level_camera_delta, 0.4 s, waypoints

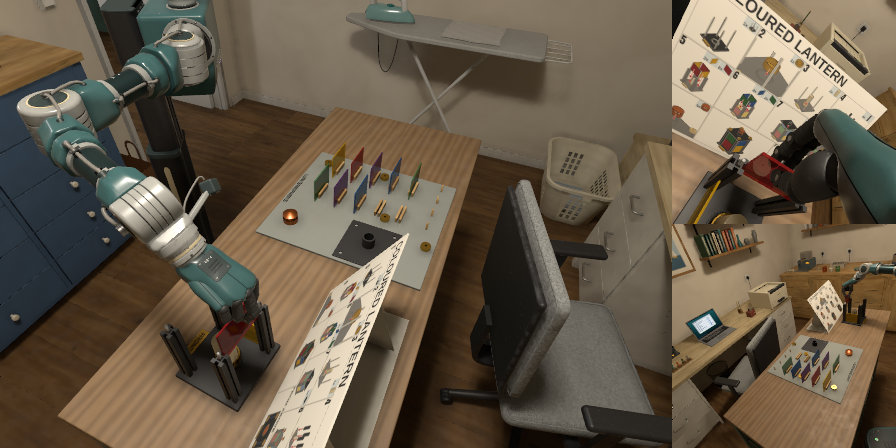R -143 560 367, 5 100 0, 89 -5 -45, 0, tips 15 38 124, 25 52 126, 4 52 125, -9 35 64, -21 40 53. Base. Camera 769, 1 70 71, 100 -2 0

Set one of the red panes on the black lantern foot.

R500576500500500500500t502520491i497491496m501490494r500500500l500500500 B500500500
